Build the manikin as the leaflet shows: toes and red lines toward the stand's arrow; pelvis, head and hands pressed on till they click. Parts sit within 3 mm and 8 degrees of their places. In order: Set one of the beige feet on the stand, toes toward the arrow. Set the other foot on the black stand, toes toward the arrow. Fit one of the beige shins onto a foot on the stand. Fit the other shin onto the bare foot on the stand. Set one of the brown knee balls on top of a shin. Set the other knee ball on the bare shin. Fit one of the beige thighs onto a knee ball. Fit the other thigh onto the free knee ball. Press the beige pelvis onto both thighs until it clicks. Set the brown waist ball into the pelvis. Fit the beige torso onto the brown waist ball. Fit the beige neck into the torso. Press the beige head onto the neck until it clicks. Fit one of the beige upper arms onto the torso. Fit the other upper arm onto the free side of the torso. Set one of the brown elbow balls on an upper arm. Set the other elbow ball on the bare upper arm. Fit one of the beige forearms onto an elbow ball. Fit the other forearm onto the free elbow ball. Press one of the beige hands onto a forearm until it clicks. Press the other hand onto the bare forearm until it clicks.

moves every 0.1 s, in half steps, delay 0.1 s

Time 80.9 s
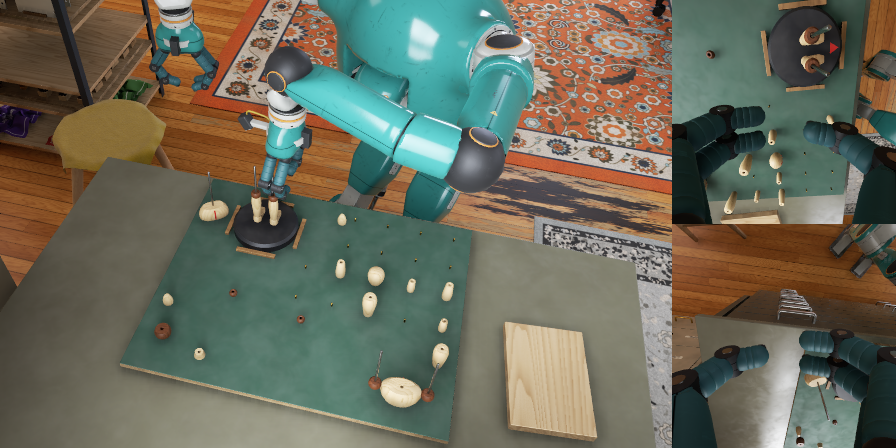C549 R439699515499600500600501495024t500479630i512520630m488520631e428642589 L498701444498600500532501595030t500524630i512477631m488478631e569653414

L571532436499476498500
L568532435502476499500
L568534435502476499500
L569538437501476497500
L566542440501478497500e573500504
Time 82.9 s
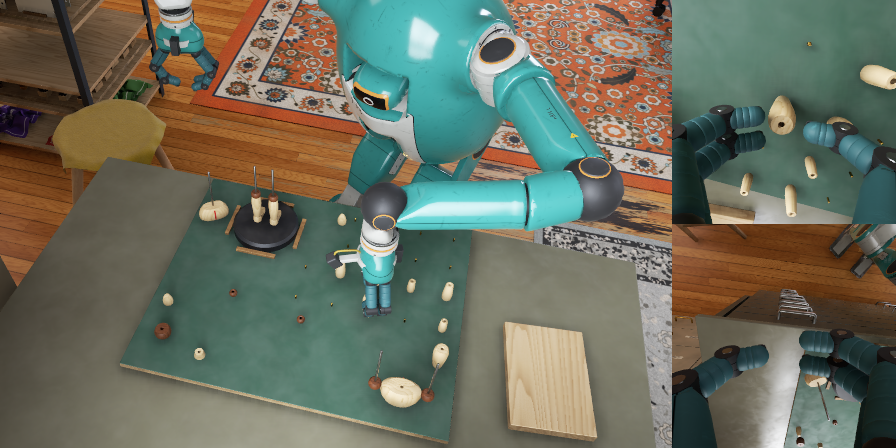C549 R439699515499600500600501495024t500479630i512520630m488520631e428642589 L534734411501600501487499599030t500524630i512477631m488478631e606662413

L500526500497500499500
L500518500
L500508500500500500500
hold
hold
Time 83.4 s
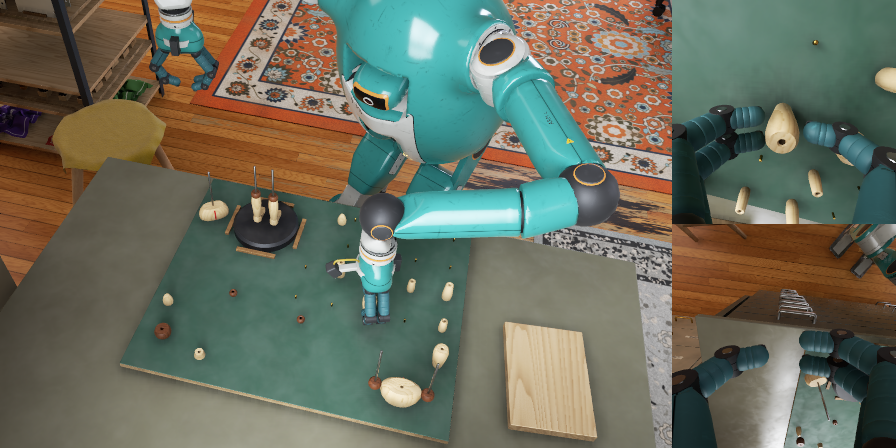C549 R439699515499600500600501495024t500479630i512520630m488520631e428642589 L534738411501600500487500599030t500524630i512477631m488478631e606664412

Lt500494500i500505500m500505500
hold
Li500505500m500505500
Lt500497500i500505500m500505500
Lt500503500i500505500m500505500
Lt500501499i500501499m500501499
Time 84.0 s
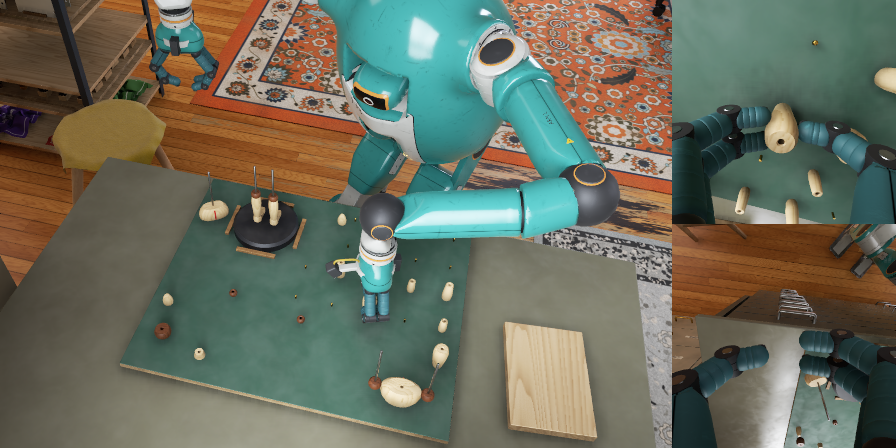C549 R439699515499600500600501495024t500479630i512520630m488520631e428642589 L534738411501600500487500599019t500519630i512483631m488483631e606664412

Lt500498498i500501499m500501499
Lt500495498
Lt500496498i500501499m500501499
Lt500496499i500503499m500503499
Li500504499
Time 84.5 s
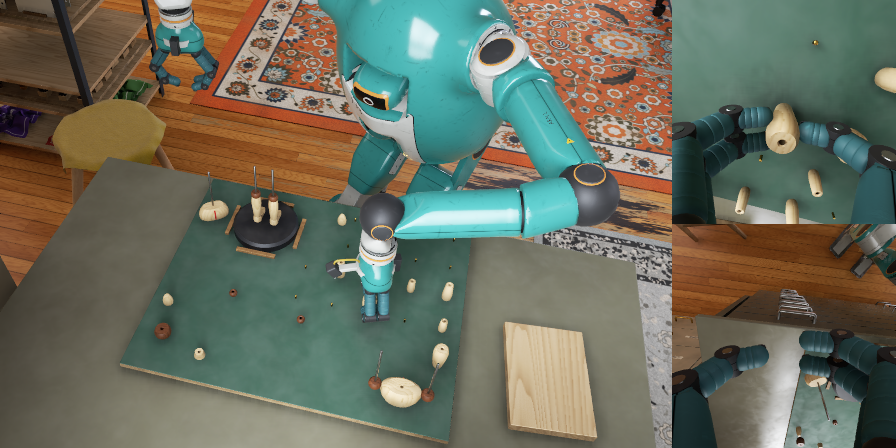C549 R439699515499600500600501495024t500479630i512520630m488520631e428642589 L534738411501600500487500599018t500519629i512483630m488484630e606664412

hold
hold
L500496500
L500490500
L498476501500502500500
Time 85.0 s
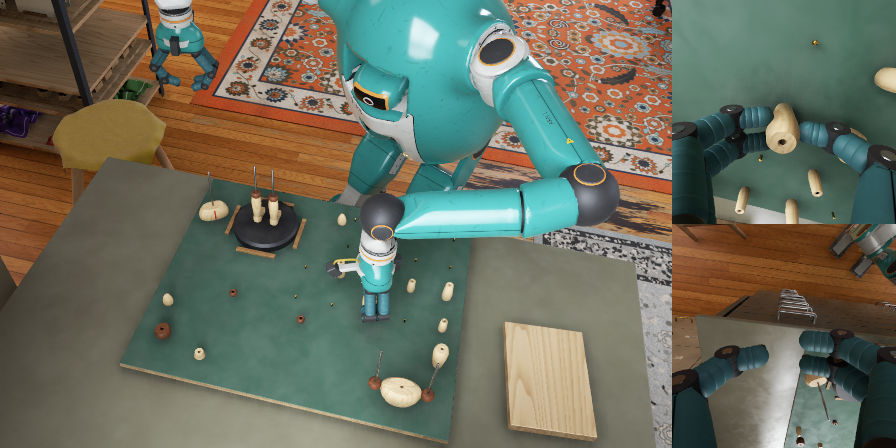C549 R439699515499600500600501495024t500479630i512520630m488520631e428642589 L534738411501600500487500599017t500519629i512484631m488484631e606664412

L496464504500504500500
L486450516500510500500
L472440529500516500500
L457434544500520500500e462478494
L449434554500522500500e444478494
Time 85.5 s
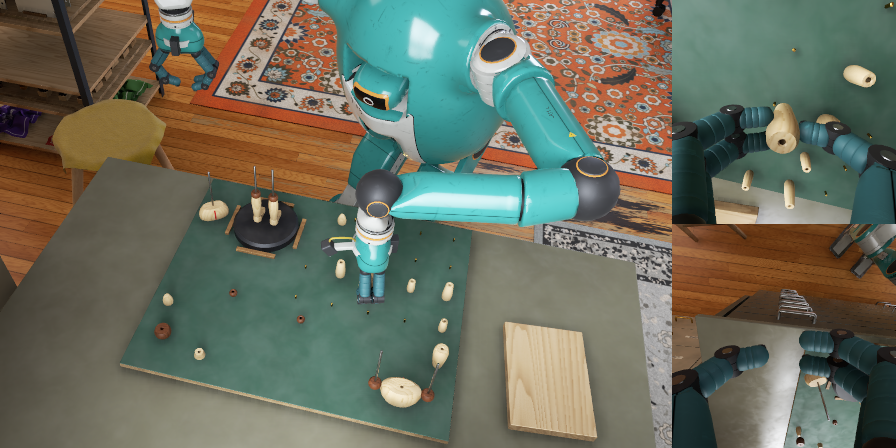C549 R439699515499600500600501495024t500479630i512520630m488520631e428642589 L529724416501600500497500600017t500519629i512484631m488484631e601659412

L443434561499526498500e435484494
L442438562500526500500e428484498
L440442563500524500500e425482502
L440444563500524500500e419480507
L438446564500526500500
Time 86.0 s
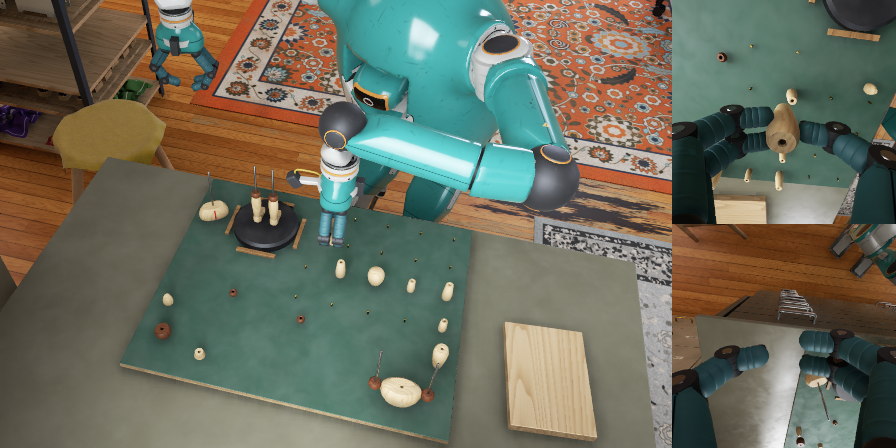C549 R439699515499600500600501495024t500479630i512520630m488520631e428642589 L513707433501600499520501598017t500519629i512484631m488484631e581654412

L437446567500526500500
L437450567500526500500
L437454567500526500500
L441464561500522500500
L449478554500520500500
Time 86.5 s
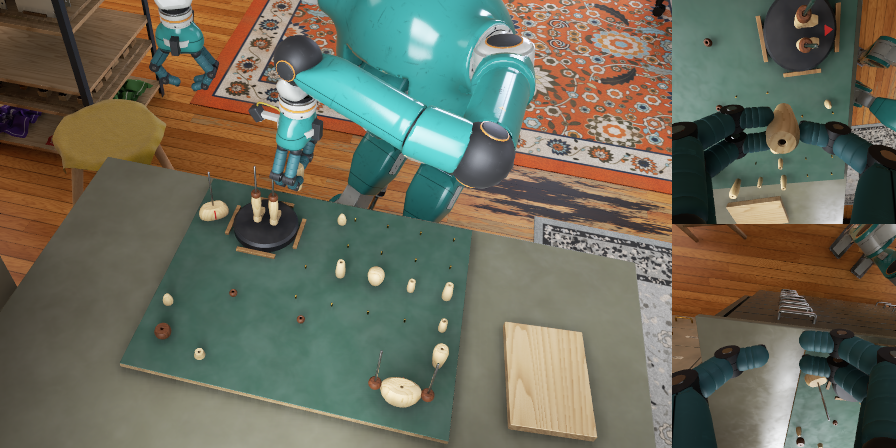C549 R439699515499600501600501495024t500479630i512520630m488520631e428643589 L497694449501600499542501591017t500519629i512484631m488484631e562649417

L463498538500516500500
L478510522501512502500
L490510512
hold
hold
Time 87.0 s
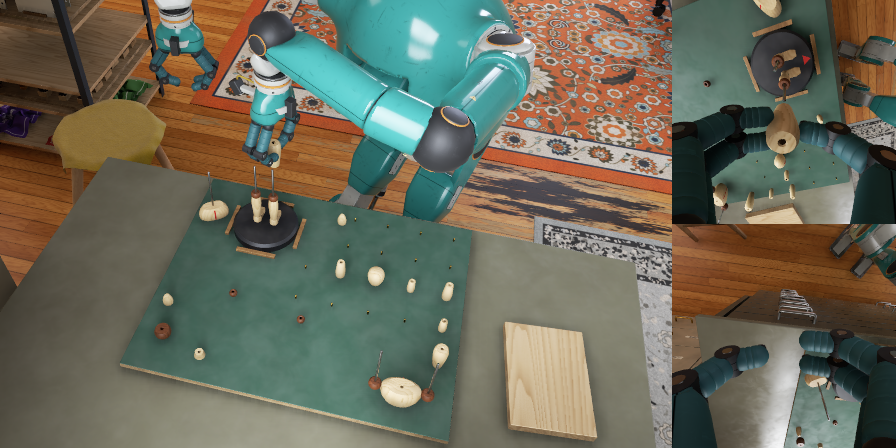C549 R439699515499600500600501495024t500479630i512520630m488520631e428643589 L488693459500600499553501585017t500519629i512484631m488484631e551649422

hold
L499502498
L496506500
L495510503
L496510502
L498510501
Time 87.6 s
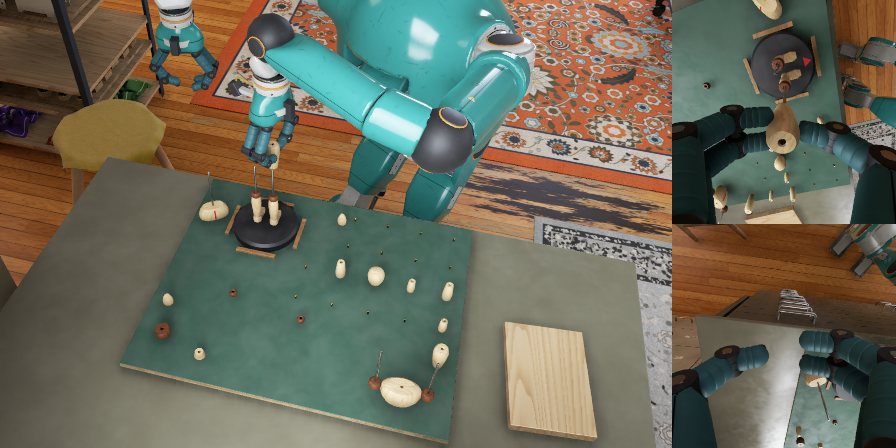C549 R439699515499600500600501495024t500479630i512520630m488520631e428643589 L488695459500600499553501585017t500519629i512484631m488484631e550650423

L498510501
L498508501
L500506500
L500508500
L500508500
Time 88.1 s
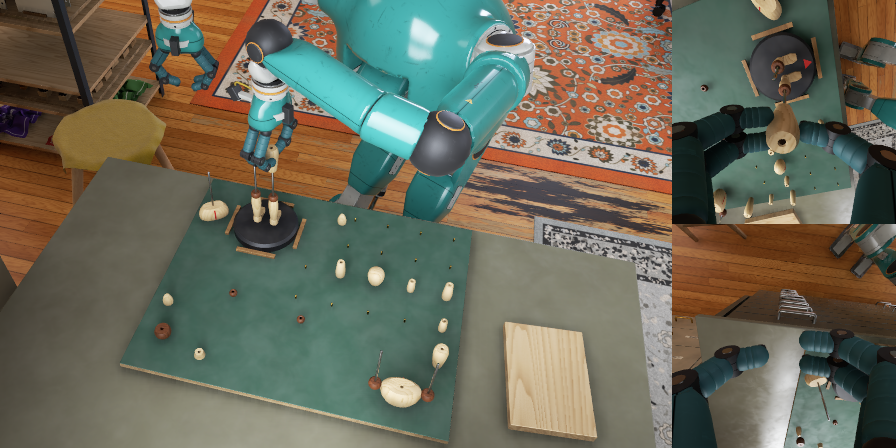C549 R439699515499600500600501495024t500479630i512520630m488520631e428643589 L487697459500600499553501585017t500519629i512484631m488484631e550651422

L500508500
L500506500
hold
hold
hold
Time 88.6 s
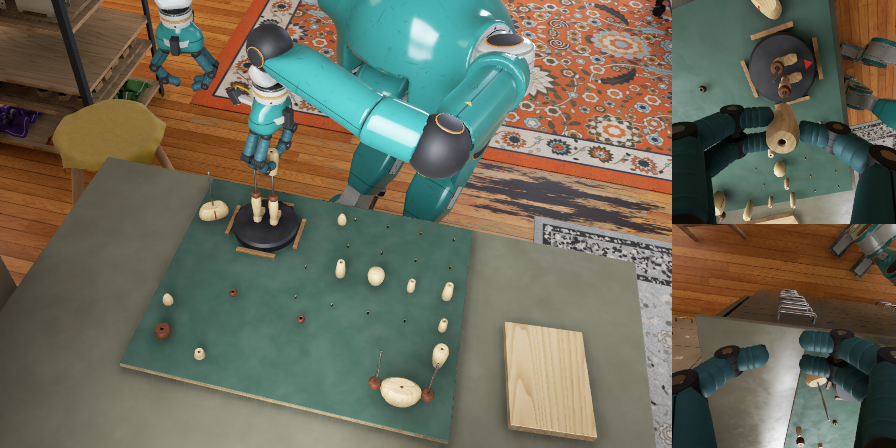C549 R439699515499600500600501495024t500479630i512520630m488520631e428643589 L487698459500600499553501585017t500519629i512484631m488484631e550652422

L500510500
L500526500
L500542500
L500554500
L500552500
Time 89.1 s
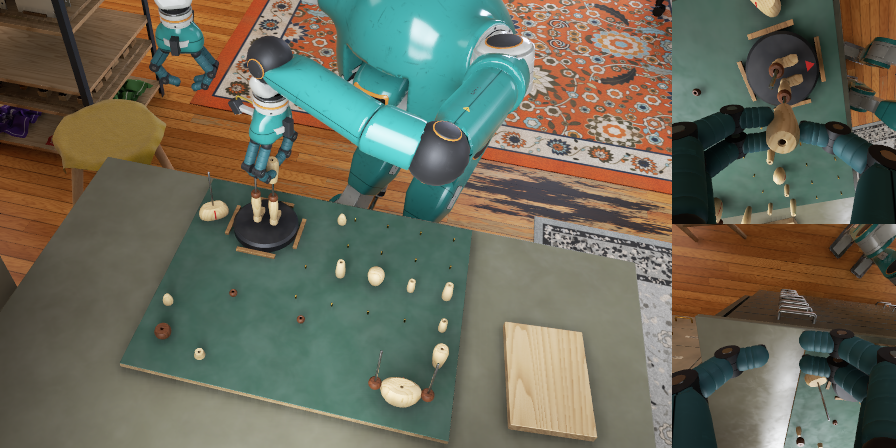C549 R439699515499600500600501495024t500479630i512520630m488520631e428643589 L487705459500600499553501585017t500519629i512484631m488484631e550655422

L500538500
L500522500
hold
L500502500
hold
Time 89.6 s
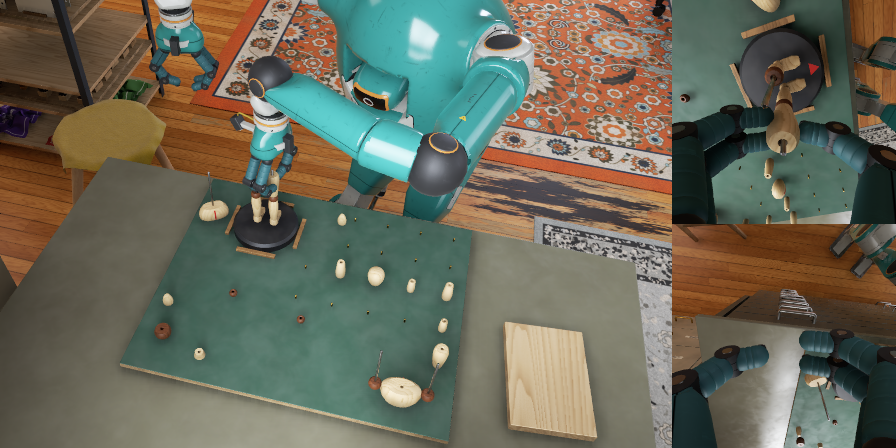C549 R439699515499600500600501495024t500479630i512520630m488520631e428643589 L487713459500600499553501585017t500519629i512484631m488484631e550660421

hold
L500498500t500498499i500502499m500502499
Lt500501500i500499500m500499500
L500492500t500502500i500498500m500498500
L500486500t500503500i500497500m500497500
L500472500t500504500i500496500m500496500
L500456500i500495500m500495500
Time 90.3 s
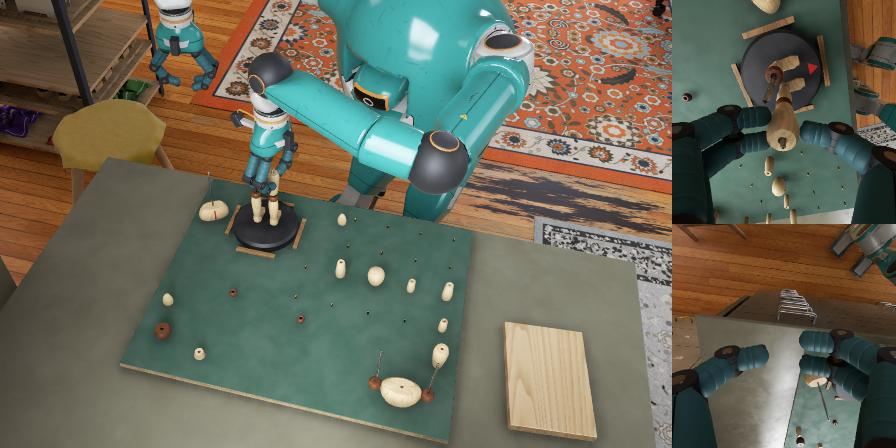C549 R439699515499600500600501495024t500479630i512520630m488520631e428643589 L487709460500600499553501585024t500522629i512481631m488481631e550658421

L503448496500498500500
L507450492500492500500
L524462477500482500500
L545480455500474500500
L564494439502468499500
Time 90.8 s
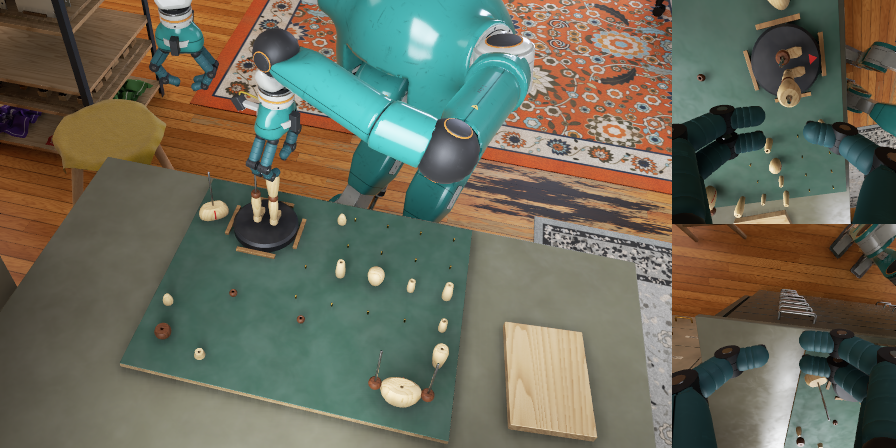C549 R439699515499600500600501495024t500479630i512520630m488520631e428643589 L493698454500600499542501591029t500524629i512477631m488478631e557652419

L569504432502466499500
L572510429500466500500e590500475
L571514431500466500500e591498482
L571518431500466500500e592498488
L569520432501466497500
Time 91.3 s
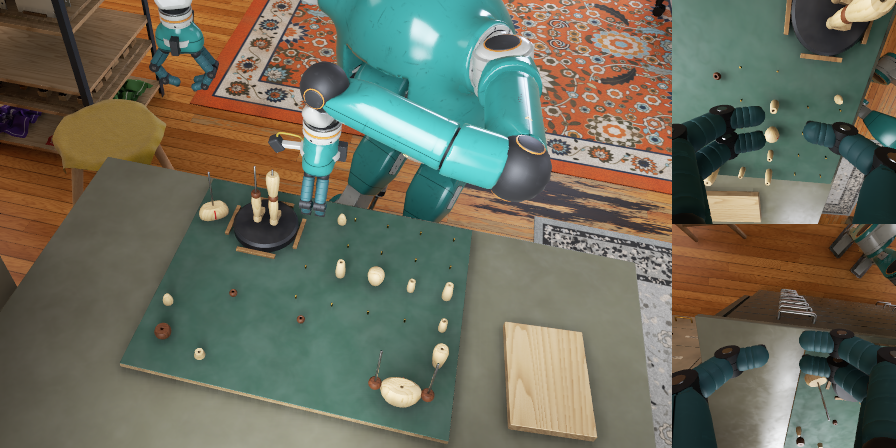C549 R439699515499600500600501495024t500479630i512520630m488520631e428643589 L512701435500600499510501599029t500524629i512477631m488478631e583652412

L569518432501464497500
L567520433500466500500
L567522433500466500500
L568524435500466500500
L568524435500466500500
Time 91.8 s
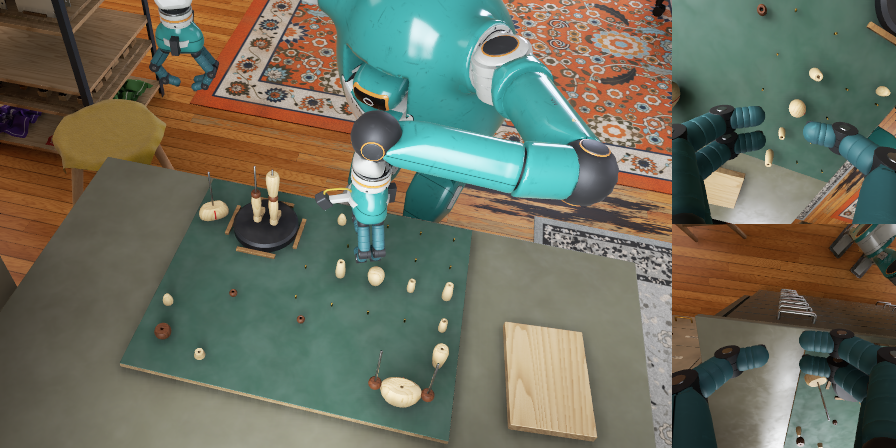C549 R439699515499600500600501495024t500479630i512520630m488520631e428643589 L531707416500600500477500597029t500524629i512477631m488478631e605653413

L567524433499466498500
L567528433499466498500
L567530433500466500500
L567532433500466500500
L567534433500466500500
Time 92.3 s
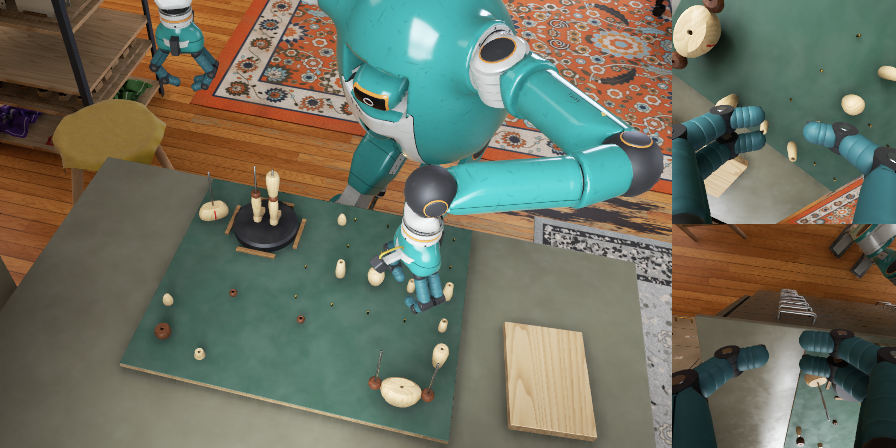C549 R439699515499600500600501495024t500479630i512520630m488520631e428643589 L550715397501600501446500584029t500524629i512477631m488478631e621652418

L558536442500470500500e528490515
L548538452499472498500e519492511
L533532468497478499500e509500505
L520528481497484499500e508506503
L509518491500490500500
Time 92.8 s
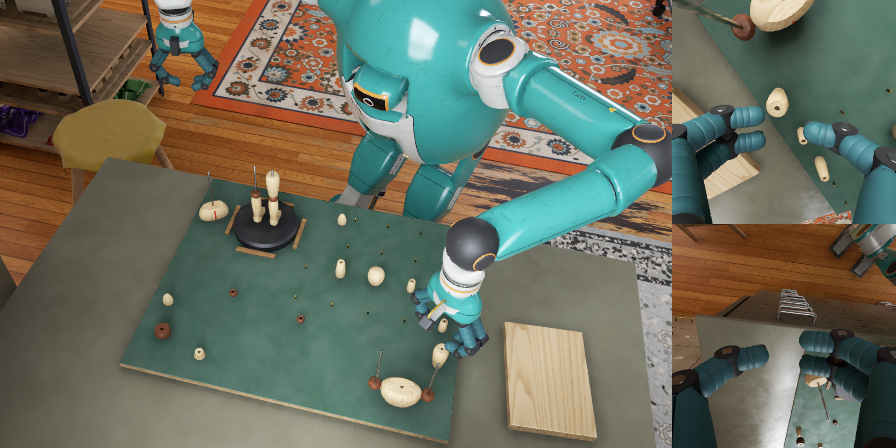C549 R439699515499600500600501495024t500479630i512520630m488520631e428643589 L562723386501600500429501570029t500524629i512477631m488478631e625651421

hold
hold
hold
L500500500
L500504500
L501512502
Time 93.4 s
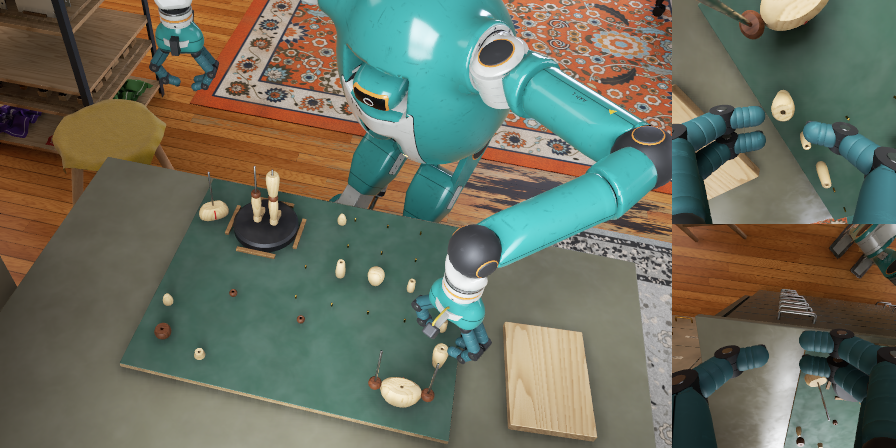C549 R439699515499600500600501495024t500479630i512520630m488520631e428643589 L562725386501600501427501568029t500524629i512477631m488478631e626652420

L501522502
L501532502498500501500
L501540502
L500538500
L500534500
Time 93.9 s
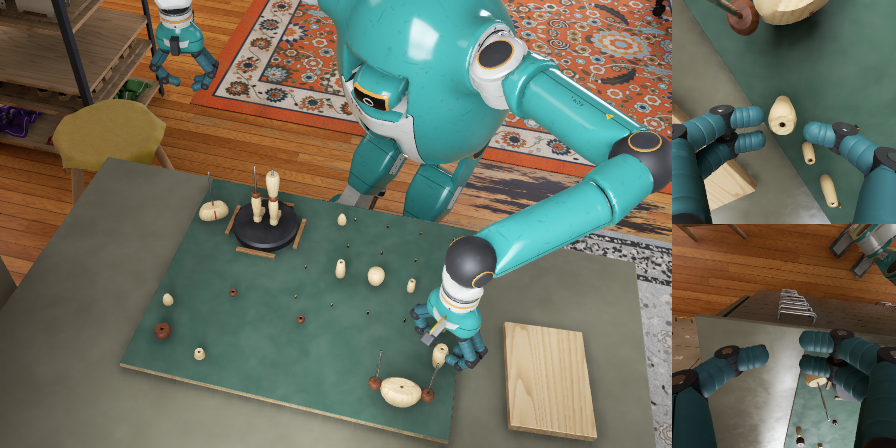C549 R439699515499600500600501495024t500479630i512520630m488520631e428643589 L563734386501600500427501568029t500524629i512477631m488478631e625655420

L500526500
L500518500
hold
hold
Lt500497500i500501500m500501500
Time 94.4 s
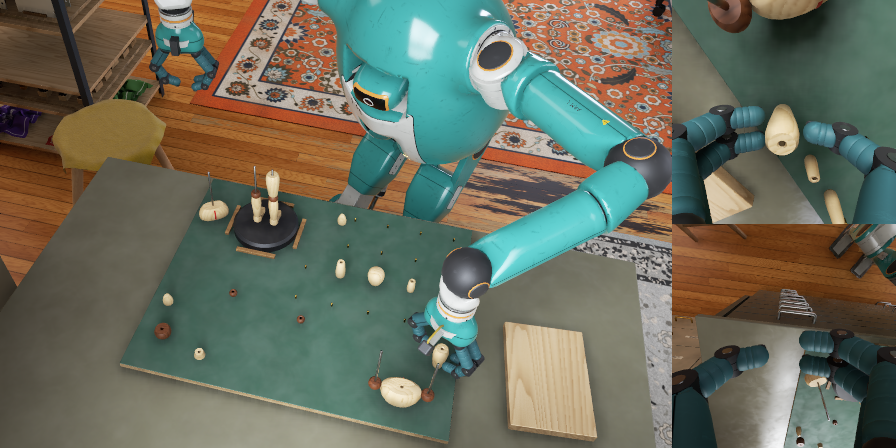C549 R439699515499600500600501495024t500479630i512520630m488520631e428643589 L563738386501600500427501568029t500524630i512477631m488478631e625656419

Lt500493500i500505500m500505500
hold
Li500505500m500505500
Lt500498500i500506500m500505500
Lt500502499i500501499m500501499
Lt500500498i500501498m500501498
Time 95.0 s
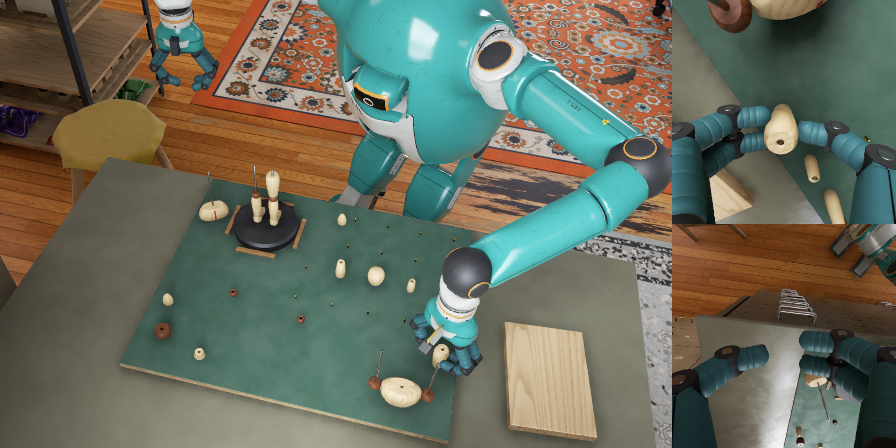C549 R439699515499600500600501495024t500479630i512520630m488520631e428643589 L563738386501600500427501568018t500519630i512483631m488483631e625656419

Lt500498497i500502498m500501498
Li500502499
Lt500497499i500503499m500502500
hold
hold
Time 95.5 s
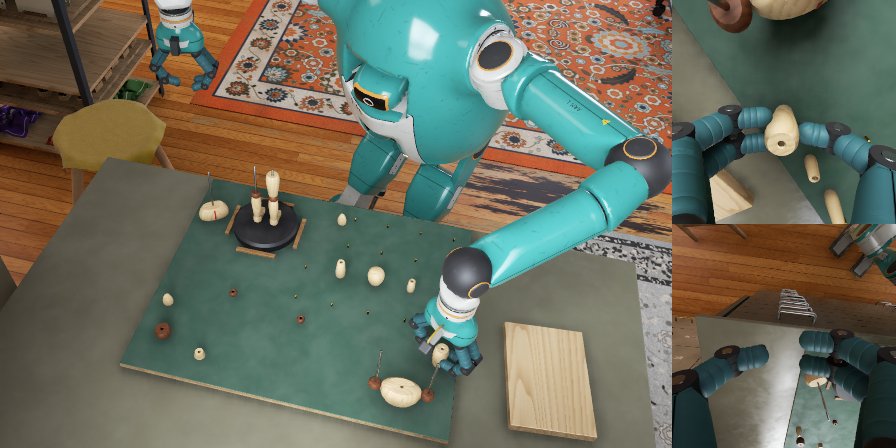C549 R439699515499600500600501495024t500479630i512520630m488520631e428643589 L563738386501600500427501568018t500519628i512483630m488483630e625656419

Lm500503500
L500496500
L500490500t500497499
L498478501
L495468503500504500500
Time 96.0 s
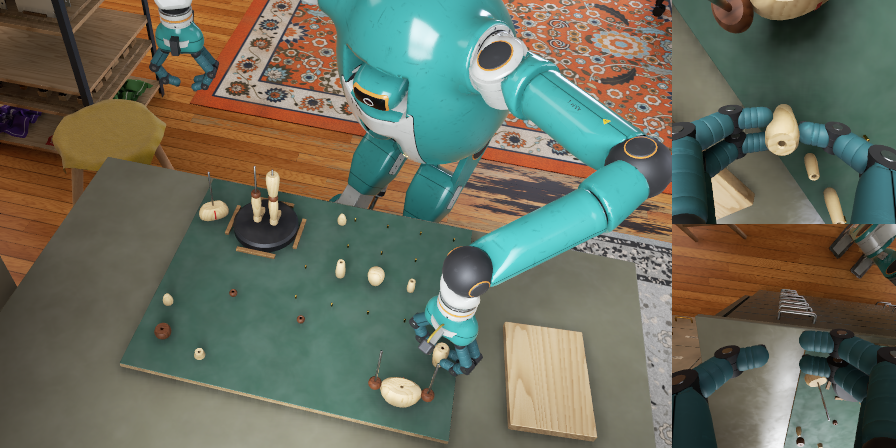C549 R439699515499600500600501495024t500479630i512520630m488520631e428643589 L563737386501600500427501568017t500519629i512483630m488484631e625656419

L481458516500514500500
L466452530500522500500
L451450545500528500500
L438452555500530500500
L432454561500530500500
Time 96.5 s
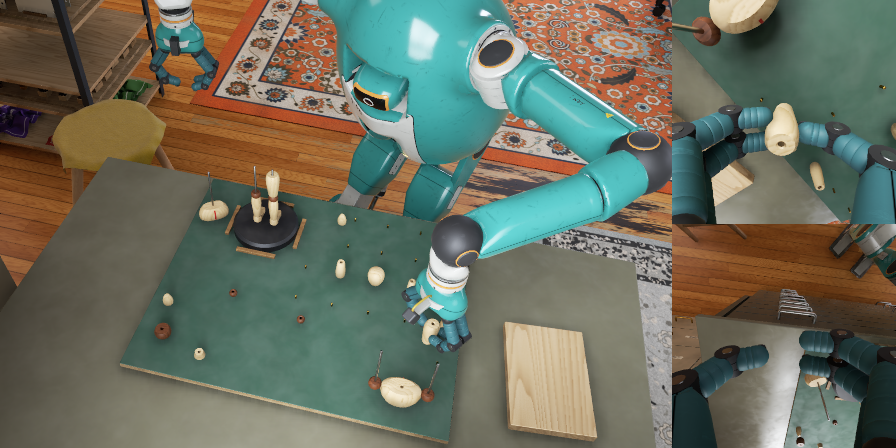C549 R439699515499600500600501495024t500479630i512520630m488520631e428643589 L554724394501600499441501581017t500518629i512483630m488484631e622654418

L430456561500532500500e454496483
L432458561500532500500
L429460564501532502500m500503498
L429462564503532501500
L429462564500532500500
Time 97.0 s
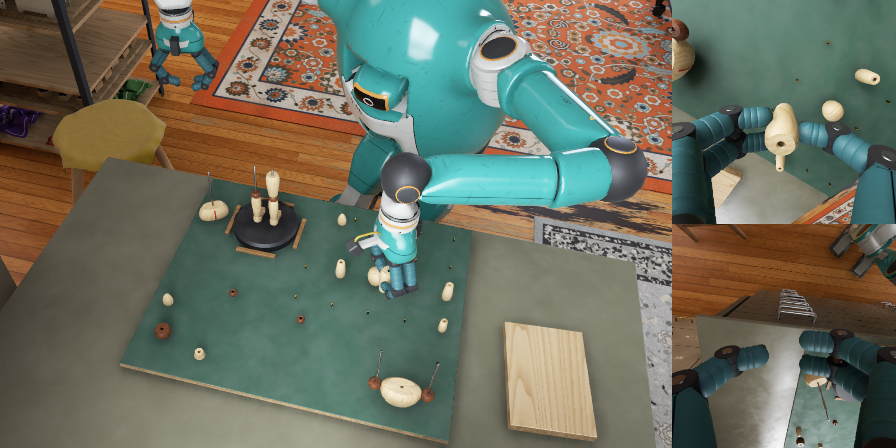C549 R439699515499600500600501495024t500479630i512520630m488520631e428643589 L534712411500600499468501595017t500518629i512483630m488484630e607654414

L428464562500532500500
L429464564500534500500
L427464565500534500500e418490496
L429466564500532500500
L429468564500532500500
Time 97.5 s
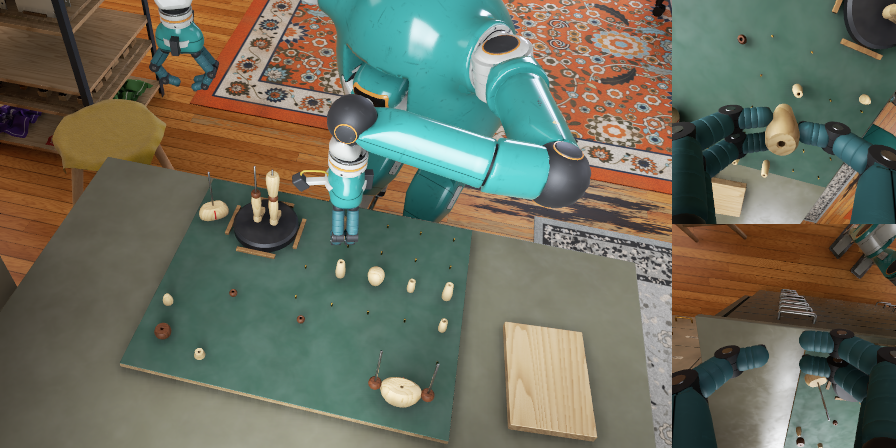C549 R439699515499600500600501495024t500479630i512520630m488520631e428642589 L515702429500600499499501600017t500518629i512483630m488484630e584652412

L427470565501532502500
L427470565499532503500
L427470565498532501500
L426474566498534501500
L427480565500532500500e416486537
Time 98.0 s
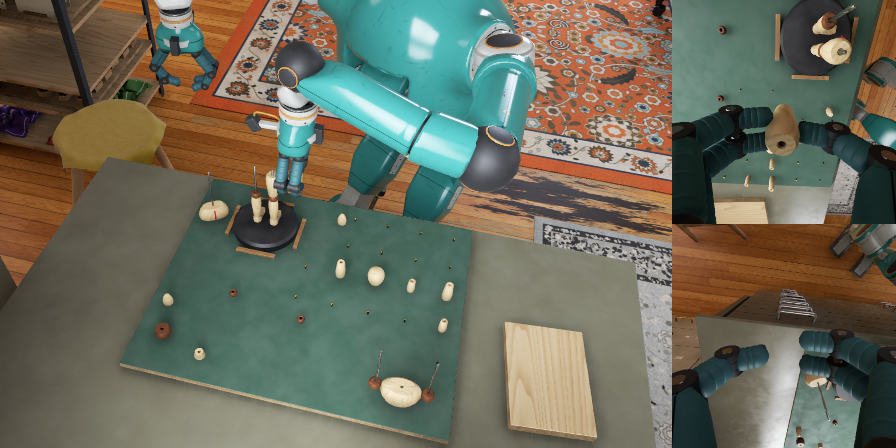C549 R439699515499600501600501495024t500479630i512520630m488520631e428642589 L494694447499600499530502595017t500518629i512483630m488484630e559650419

L436488556500528500500e427484538
L445496547499526503500
L466506530499520503500
L482512518501514502500
L492510506
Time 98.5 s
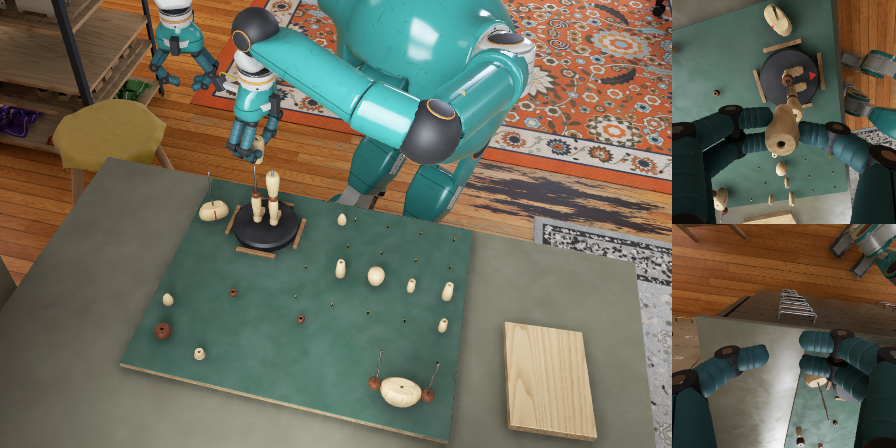C549 R439699515499600500600501495024t500479630i512520630m488520631e428643589 L481692460498600499551502586017t500518629i512483630m488484630e546648426

hold
L500500500498500501500
hold
hold
L499504503501500497500
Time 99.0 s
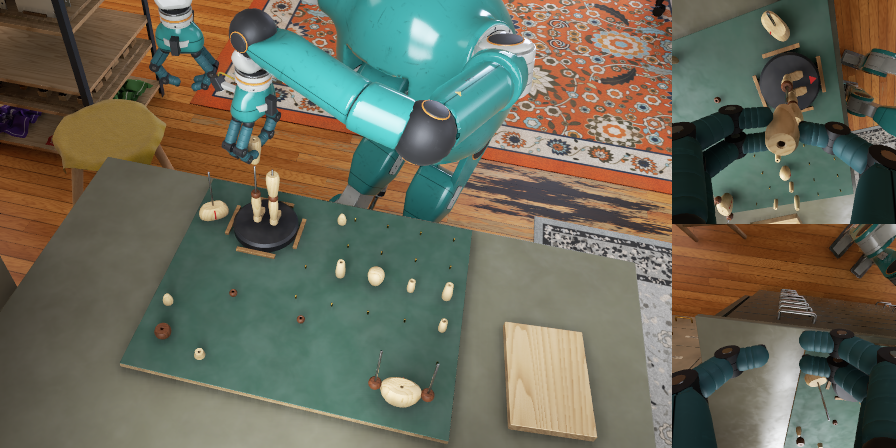C549 R439699515499600500600501495024t500479630i512520630m488520631e428643589 L479693460497600498553503585017t500518629i512483630m488484630e545649426

L498508505500500496500
L498510505
L497510504499500498500
L498510501
L500508500
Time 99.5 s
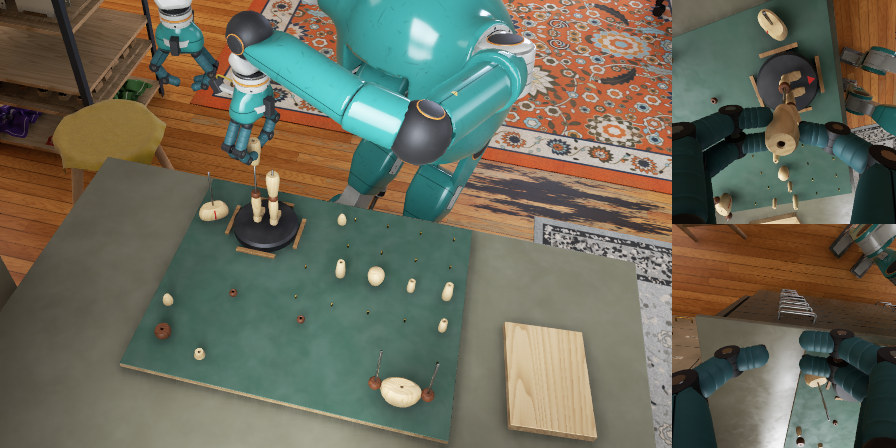C549 R439699515499600500600501495024t500479630i512520630m488520631e428643589 L479695461500600498553502585017t500518629i512483630m488484630e543650427

L500508500
L500508500
L500508500
L500508500
L500508500
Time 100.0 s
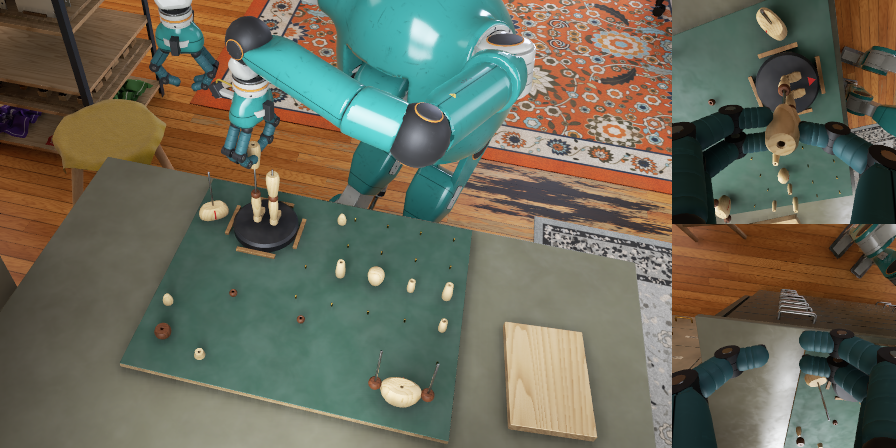C549 R439699515499600500600501495024t500479630i512520630m488520631e428643589 L479698461500600498553502585017t500518629i512483630m488484630e543651427

hold
hold
L500500500i500504499
L500512500
L500530500
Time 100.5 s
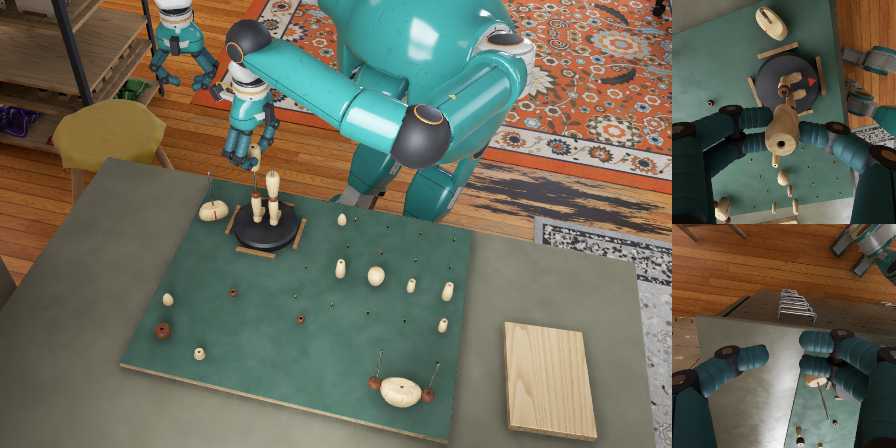C549 R439699515499600500600501495024t500479630i512520630m488520631e428643589 L479700461500600498553502585017t500518629i512484630m488484630e543652427

L500546500
L500554500
L500550500
L500538500
L500522500
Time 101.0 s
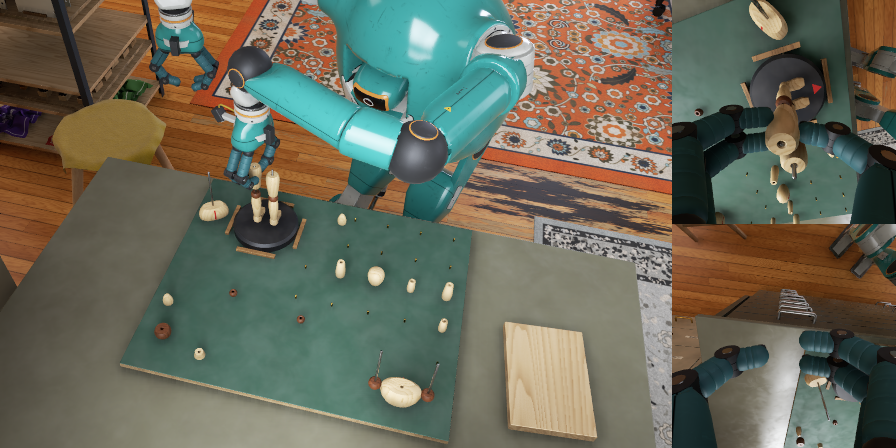C549 R439699515499600500600501495024t500479630i512520630m488520631e428643589 L479712461500600498553502585017t500518629i512484630m488484630e543659426

L500508500
hold
hold
R500488500500512500500t500494500i500506500m500506499 Lt500498499i500502499m500502499
R499476498501524497500i500507500 L500496500t500499500i500501500m500501500
R501466493503536496500t500495500m500505500 L500490500t500501500i500499500m500499500
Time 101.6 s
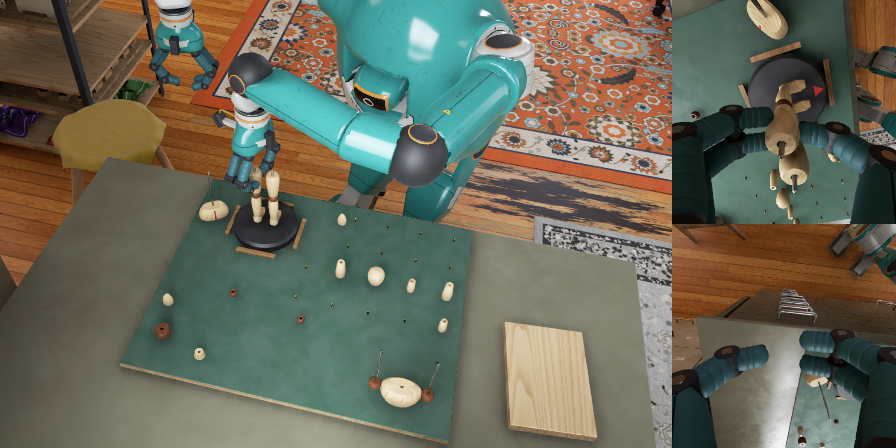C549 R439698515499600500600501492026t500478630i512521630m488521631e428642589 L479713461500600498553502585017t500519629i512484630m488484630e543659425

R502462490503546496500m500503500 L500482500t500502500i500497500m500497500
R503460483503556496500 L500466500t500504500i500496500m500496500
R505460478504562496500 L502450499
R506464472506564495500e500482464 L505442497t500502500i500497500m500497500
R506468468506564495500e502480463 L515444490
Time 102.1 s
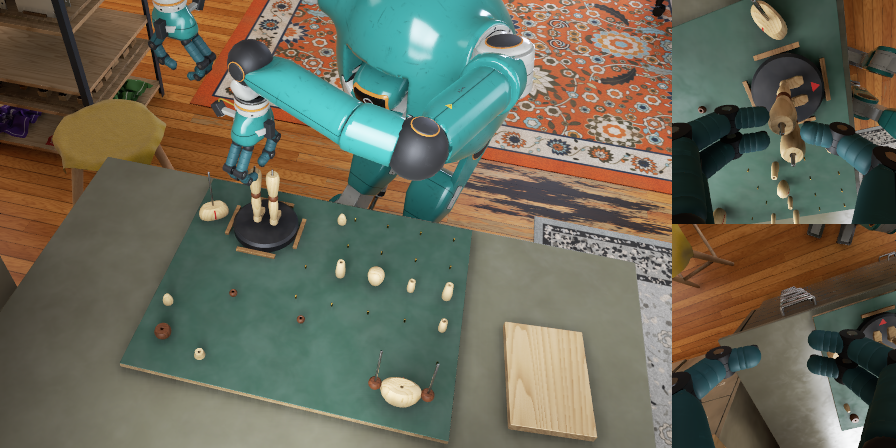C549 R440687511505600502582497442037t500473630i512527631m488527631e428639582 L479704461500600498553502585025t500523629i512480631m488480631e544654426

R507472465507564496500 L539454472
R508476462507564496500 L565464456m500499500
R509478460509564496500 L579476448
R509482460510564497500 L584484445
R509486460510564497500 L584488445
